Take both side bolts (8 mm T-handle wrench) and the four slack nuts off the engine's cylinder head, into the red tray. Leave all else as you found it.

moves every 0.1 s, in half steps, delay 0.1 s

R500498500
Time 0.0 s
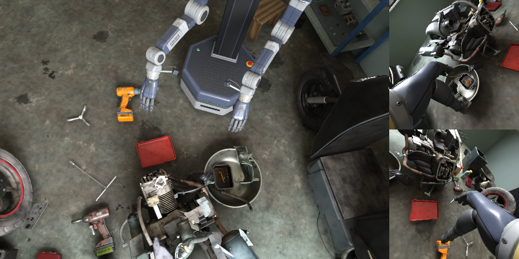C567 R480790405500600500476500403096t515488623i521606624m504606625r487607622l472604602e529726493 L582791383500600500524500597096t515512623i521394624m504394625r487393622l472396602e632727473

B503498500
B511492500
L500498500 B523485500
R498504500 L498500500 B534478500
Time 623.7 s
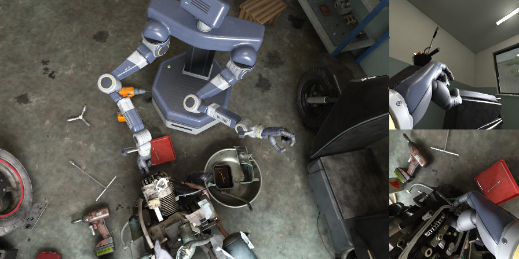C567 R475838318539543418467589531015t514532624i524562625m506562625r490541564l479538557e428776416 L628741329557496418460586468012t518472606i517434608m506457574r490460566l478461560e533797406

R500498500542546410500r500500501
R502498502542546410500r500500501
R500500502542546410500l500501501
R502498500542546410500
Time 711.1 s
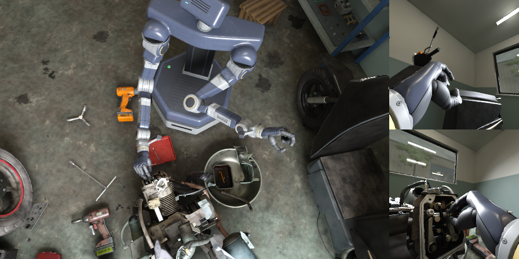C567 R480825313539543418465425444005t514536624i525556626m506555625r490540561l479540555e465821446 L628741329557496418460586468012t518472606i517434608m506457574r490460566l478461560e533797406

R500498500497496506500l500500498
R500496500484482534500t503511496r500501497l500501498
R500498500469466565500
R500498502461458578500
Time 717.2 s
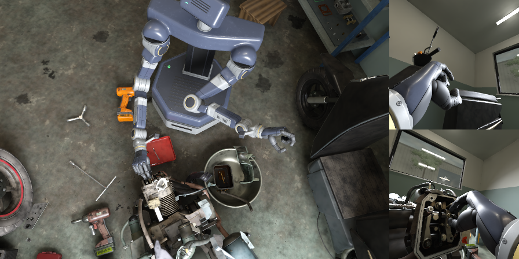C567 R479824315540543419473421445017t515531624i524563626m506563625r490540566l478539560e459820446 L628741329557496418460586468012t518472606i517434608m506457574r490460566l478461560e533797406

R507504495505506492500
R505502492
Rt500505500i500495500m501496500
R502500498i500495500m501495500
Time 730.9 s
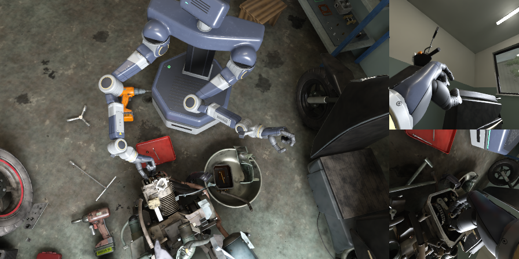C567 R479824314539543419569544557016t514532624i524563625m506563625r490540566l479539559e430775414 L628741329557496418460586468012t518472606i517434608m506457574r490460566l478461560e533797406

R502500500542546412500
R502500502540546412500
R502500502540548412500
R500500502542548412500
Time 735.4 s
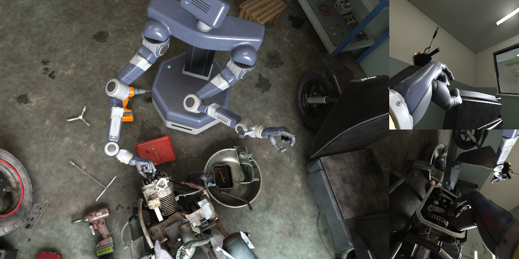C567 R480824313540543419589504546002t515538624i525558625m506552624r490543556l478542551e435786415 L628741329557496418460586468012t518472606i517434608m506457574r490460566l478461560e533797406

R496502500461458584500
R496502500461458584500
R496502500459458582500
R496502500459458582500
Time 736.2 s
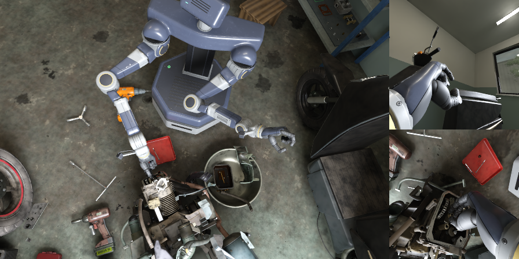C567 R480825314539543419481590539002t514537624i524556625m506552624r490543556l478542551e430759408 L628741329557496418460586468012t518472606i517434608m506457574r490460566l478461560e533797406

R496496496477476548500t501504499i499497499m500499500
R496494496490492515500t500499500i500501500m500501500
Rt500498500i500502500m500503500
Rt500497500i500503500m500504500
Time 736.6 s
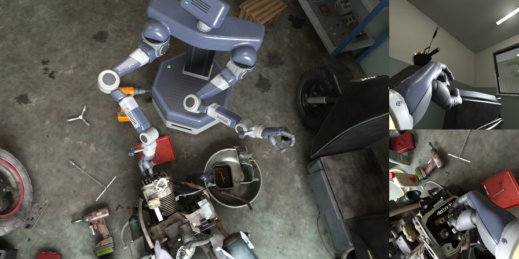C567 R480825314539544419443581516004t513536624i524557625m506552624r490543556l478542551e432752405 L628741329557496418460586468012t518472606i517434608m506457574r490460566l478461560e533797406

Rt500497500i500504500m500505500
hold
Rm501503500
Rt501501500
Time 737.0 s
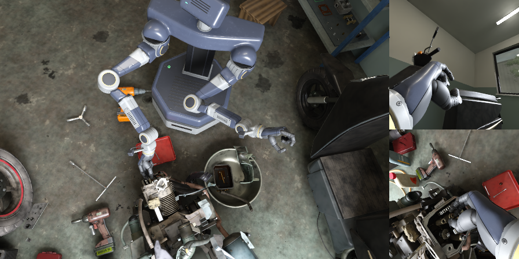C567 R479825313539544419443581516012t513532624i524560625m506558624r490543556l478542551e432752405 L628741329557496418460586468012t518472606i517434608m506457574r490460566l478461560e533797406

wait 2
Rm500499500
Ri500501500
Rm500498500
hold
R502498502505506489500
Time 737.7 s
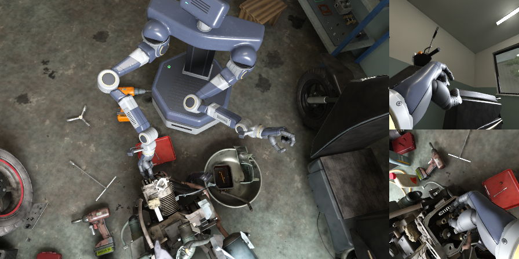C567 R479824313539543419444581516012t514533624i524561625m507559625r490543556l478542551e432752405 L628741329557496418460586468012t518472606i517434608m506457574r490460566l478461560e533797406

R499496506513516469500m499498499
R495496506524528446500m499498499
R495498506536538428500m500497499
R498496504542544414500m500497499
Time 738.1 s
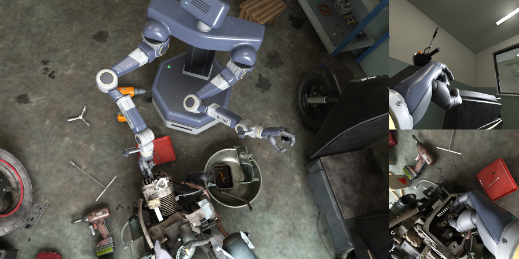C567 R479824314539543418466589531012t514533624i524562625m506558625r490543556l478542551e430755408 L628741329557496418460586468012t518472606i517434608m506457574r490460566l478461560e533797406

R500496502542546410500
R498498500542548410500
R498500500542548410500
R498500500542546410500
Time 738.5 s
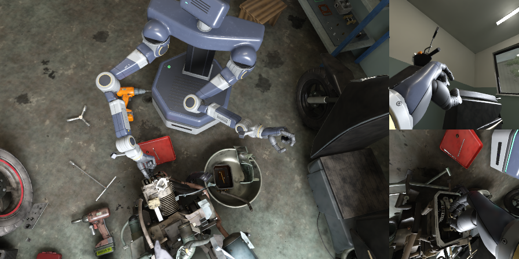C567 R479824314539543419539572557012t514533624i524562625m506557624r490543556l478542551e429769412 L628741329557496418460586468012t518472606i517434608m506457574r490460566l478461560e533797406

R498500500542546412500
R500502502542548412500
R502504502542548410500
R502504502542548410500m501500500
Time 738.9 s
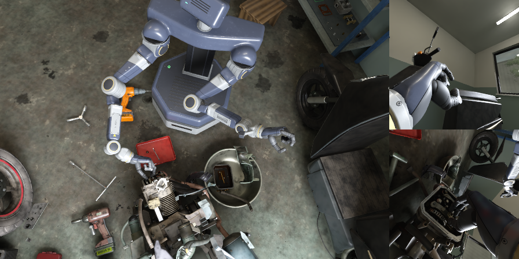C567 R478824314539543419588510547011t514533624i524562625m506556624r490543556l478542551e432784416 L628741329557496418460586468012t518472606i517434608m506457574r490460566l478461560e533797406

R502502502542546412500
R502502502542546412500m500501500
R502502502542548410500
R502500504542548410500t500499500m500504501r500499501l500499501
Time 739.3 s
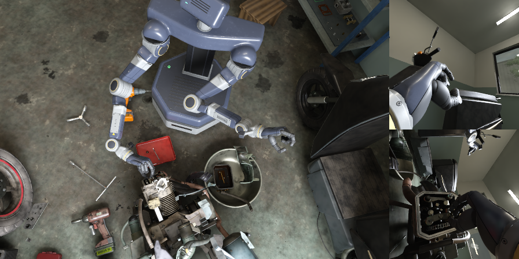C567 R478824314539543419580440507011t514533624i524562625m507556624r490543556l478542551e438799426 L628741329557496418460586468012t518472606i517434608m506457574r490460566l478461560e533797406

R504498502542546412500
R504498502542546412500m500503501r500499502l500500503
R502498502542548412500t501499500m500502500r500498506l500499503
R502498502537544422500m500502500
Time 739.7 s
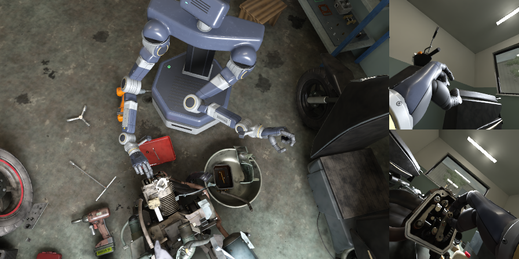C567 R479825315539543419520410461014t514532624i524562625m507560625r490542557l478541552e449814440 L628741329557496418460586468012t518472606i517434608m506457574r490460566l478461560e533797406

R504498502529534437500l501498504
R504500498519522460500r500500502
R505502494508510485500r500500502l501499503
R505502494r500500502
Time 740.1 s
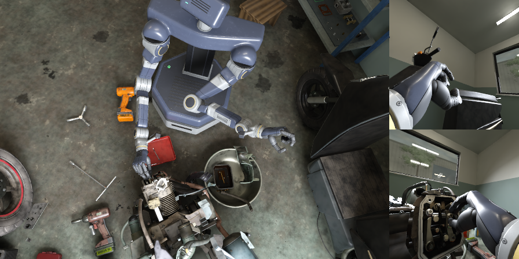C567 R479825315539543419466425444016t515531624i524562625m507562625r490540563l478539557e462821447 L628741329557496418460586468012t518472606i517434608m506457574r490460566l478461560e533797406

R502500496r500500502l500500502
Rt500504500i499496500m500496500r500500502
hold
Rt500504500i500496500m500496500
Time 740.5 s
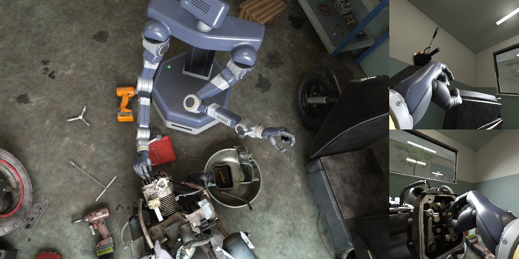C567 R479825314539543419465425444014t515532624i524561625m507561625r490540565l479539559e464821446 L628741329557496418460586468012t518472606i517434608m506457574r490460566l478461560e533797406

Rt500499500i500496500m500496500
Ri500501500m500496500
Rm500496500
Rt501503500i500498500m500499500
R502500500t501508498i499494499m499498498r500500498l501500499
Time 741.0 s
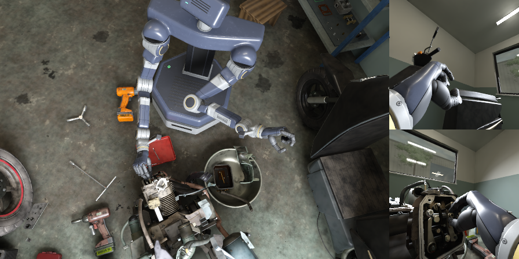C567 R479825314539543418465425444009t515533624i524559625m507555625r490540566l478539560e464821446 L628741329557496418460586468012t518472606i517434608m506457574r490460566l478461560e533797406

Rt501508498r500500497l501500497
Rt501508497m500497498r500500497
Rt501509497i499495498m500496499r500500497l501500497
Rt502510497i499494498r500500497
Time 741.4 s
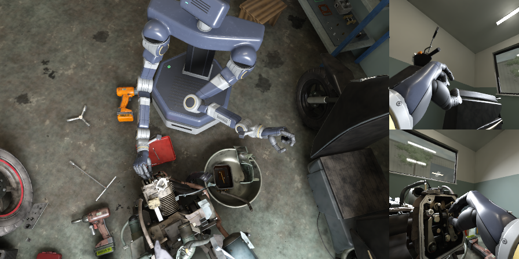C567 R479825314539543418465425444006t514535624i524557626m506555624r490540563l479539557e464821446 L628741329557496418460586468012t518472606i517434608m506457574r490460566l478461560e533797406

Rm500496498r500500497l500500498
Rt502512497i499493498m500495498r500500497l500500498
Rt502510497i499494498m500496498l500500498
R500498498492490517500t502511497r500501497l500501498
